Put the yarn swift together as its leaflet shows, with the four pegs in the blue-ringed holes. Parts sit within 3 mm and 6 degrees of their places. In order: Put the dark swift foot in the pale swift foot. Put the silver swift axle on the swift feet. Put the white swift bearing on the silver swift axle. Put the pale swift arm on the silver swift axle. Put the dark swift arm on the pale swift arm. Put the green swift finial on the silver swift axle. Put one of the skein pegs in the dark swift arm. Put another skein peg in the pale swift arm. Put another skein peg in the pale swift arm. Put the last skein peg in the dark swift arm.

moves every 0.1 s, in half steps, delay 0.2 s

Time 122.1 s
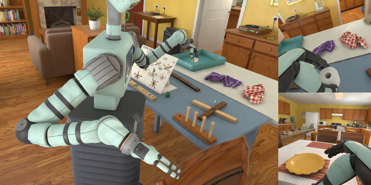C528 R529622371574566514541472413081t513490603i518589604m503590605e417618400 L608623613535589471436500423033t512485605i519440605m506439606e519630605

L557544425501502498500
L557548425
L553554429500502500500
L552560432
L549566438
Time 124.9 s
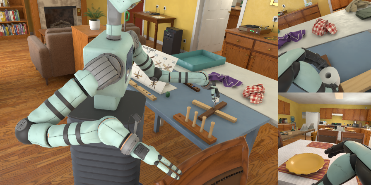C528 R529622371574566514541472413081t513490603i518589604m503590605e417618400 L639675574534589470435500424033t513485605i519440605m506439606e534637579

hold
hold
L499512502502500501500
L500528500504500501500
L498536499504500501500t503482496i499509498m499508497
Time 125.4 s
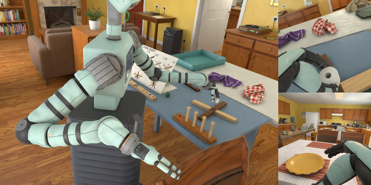C528 R529622371574566514541472413081t513490603i518589604m503590605e417618400 L639675574535589470434500424033t513485605i519440605m506439606e534638579

L498538499
L498538499
L497534501e504496499
L497524501
L499514502
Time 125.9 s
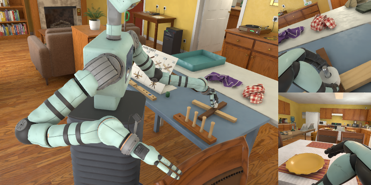C528 R529622371574566514541472413081t513490603i518589604m503590605e417618400 L639686574534590472434501425033t514485605i520440605m506440605e535638577

L500508500
hold
L498498499t500482496
hold
hold
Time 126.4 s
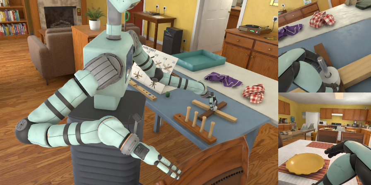C528 R529622371574566514541472413081t513490603i518589604m503590605e417618400 L639690574534590472434501424033t514485605i520440605m506440605e536637577

Lt500487498i500507499m500506499
Lt500496500i500502500m500502500
Lt500501500i500499500m500499500
Lt501501500i499499500
Lt501501500i499498500m500498500
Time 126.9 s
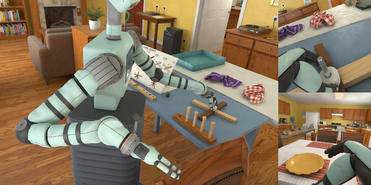C528 R529622371574566514541472413081t513490603i518589604m503590605e417618400 L638690574534590472434501424034t513486605i520440606m506439606e536637577

Lt501502500i500498500m500498500
Lt500505500i500493500m500494500
Lt499508500i500490500m500490500
Lt499505500
hold
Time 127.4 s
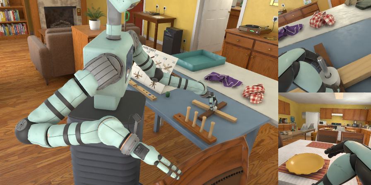C528 R529622371574566514541472413081t513490603i518589604m503590605e417618400 L638690574534590472434501424044t514490605i520434606m506434606e536637577

L499494502
L496478505
L492458506
L487440509i501500500
L486430510
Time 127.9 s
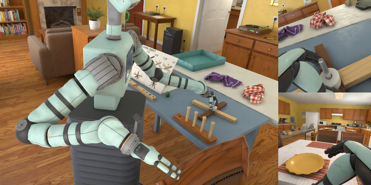C528 R529622371574566514542472413081t513490603i518589604m503590605e417618400 L638688574534590472434501424054t513494605i519428606m506427606e535637577

L488438511
L491450508
L495470503
hold
L499498502
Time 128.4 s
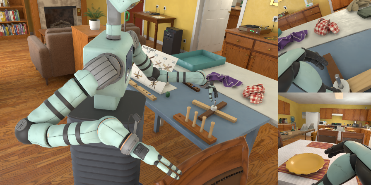C528 R529622371574566514541472413081t513490603i518589604m503590605e417618400 L635673576534590472435501424054t513494605i520428606m506427606e531638582

hold
hold
L500498500e500508485
Le499516464
Le498518453
Le498514458
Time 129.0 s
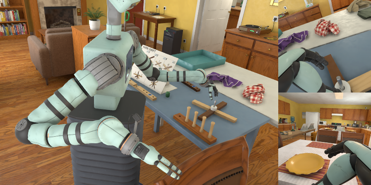C528 R529622371574566514541472413081t513490603i518589604m503590605e417618400 L635672576534590472434501425054t513494605i520428606m506427606e531639581

hold
hold
hold
L477478512502502501500t500501500i500499500m500499500
L451460523502504501500
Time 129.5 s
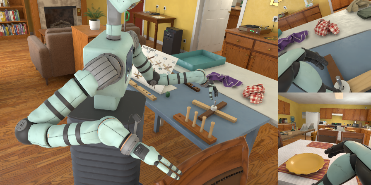C528 R529622371574566514541472413081t513490603i518589604m503590605e417618400 L635672576534590472434501425054t513494605i520428606m506427606e531642573

L427462532500504500500
L410470541499506502500
L404478546501506503500
L402486547501506503500
L402490547499508502500
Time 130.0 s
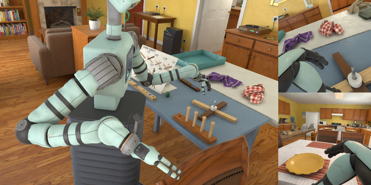C528 R529622371574566514542472413081t513490603i518589604m503590605e417618400 L620665583532590472432502427056t513495605i520427606m506427606e519647577

L402492547499508502500
L404494548501506503500
L404496548501506503500
L402498547499506502500
L403498550499506502500
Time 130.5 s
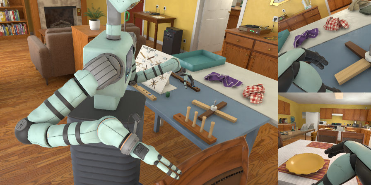C528 R529622371574566514541472413081t513490603i518589604m503590605e417618400 L593662596530591471428502431056t513495605i520427606m506426606e495650586

L404500552501506503500
L404502552501506503500
L407502551499506502500
L409504551499506502500
L410506554501506503500
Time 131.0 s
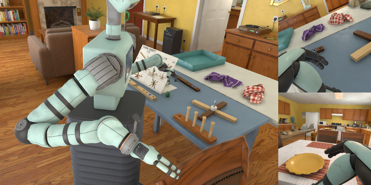C528 R529622371574566514541472413081t513490603i518589604m503590605e417618400 L566662610527592471424502435056t513495605i520427606m506426606e467644593

L410508556501506503500
L411510558e437460495
L415512559499504502500e448464492
L417514560499506502500e458466495
L417516564501504503500e466470496
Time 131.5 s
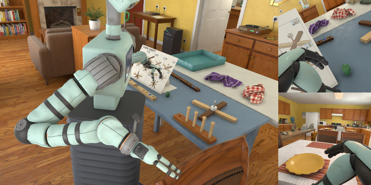C528 R529622371574566514541472413081t513490603i518589604m503590605e417618400 L540665625524592470421501439056t513495605i520427606m506426606e445631594

L421520568501504503500e477478499
L424522569502504501500e489486503
L428528570e500494508
L434536572501502503500e514502515
L443548570
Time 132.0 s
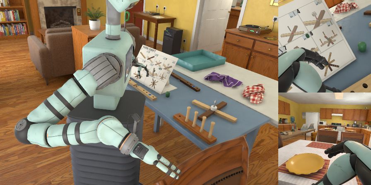C528 R529622371574566514541472413081t513490603i518589604m503590605e417618400 L517670644523592469418501443056t513495605i520427606m506426606e437624593

L453556565501502503500
L469560545
L487556523
L498534508
hold
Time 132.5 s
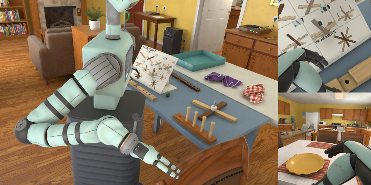C528 R529622371574566514541472413081t513490603i518589604m503590605e417618400 L502684661522592468417501444056t513495605i520427606m506426606e446627599

L503498499
hold
L503500499
L505514497
L508528494
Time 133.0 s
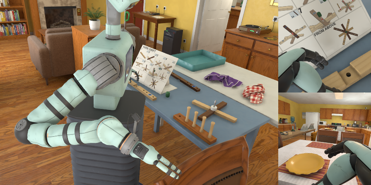C528 R529622371574566514541472413081t513490603i518589604m503590605e417618400 L501688662521593469417500444056t513495605i520427606m506426606e448629600

L509530492
L506528494
L504516495
hold
hold
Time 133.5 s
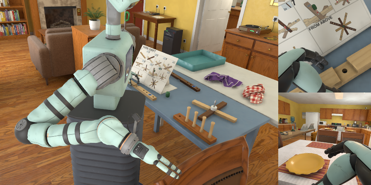C528 R529622371574566514541472413081t513490603i518589604m503590605e417618400 L503696661521593469417500444056t513495605i520427606m506426606e452632599

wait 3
L503498499
hold
hold
L503498499t500499500i500501500m500503500
Lt500493500i500507500m500509500
Lt500489500i500510500m500512500
Lt500490500i500510500m500512500
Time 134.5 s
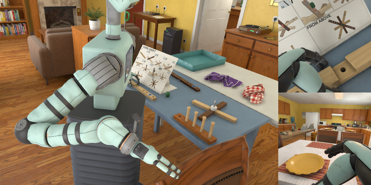C528 R529622371574566514541472413081t513490603i518589604m503590605e417618400 L503696661521593469417500444054t513495605i520428606m506428606e452632599

Lt500490500i500511500m500506500
Lt499500500i500507500m500506500
Lt500495499i499504499m499504499
Lt501479495i498510497m499511496
Lt503464487i498516494m499516492
Lt504461484i498518494m499518492
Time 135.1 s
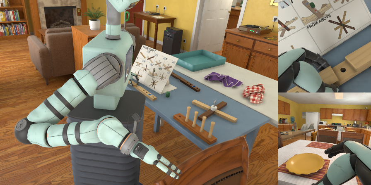C528 R529622371574566514541472413081t513490603i518589604m503590605e417618400 L503696661521593469417500444032t513486605i520441606m505441606e452632599

Lt505460483i498520493m499521491
L502488501493500496500
L500478500486500491500
L500464500486500491500t504463485i497519494m499520492
L501448503490500493500t503468488i497517495m500517493
L500442500t503472491i498515496m500515495
